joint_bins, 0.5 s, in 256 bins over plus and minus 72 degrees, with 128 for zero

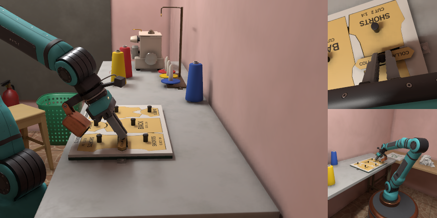R joints 28 -30 140 22 44 138, 420 -129 44, 53 1 -85, 1 -100 0, 14. Camera 516 -1068 430, 2 95 -32, 100 -2 2

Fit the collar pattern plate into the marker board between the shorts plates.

128 129 129 129 126 127 0
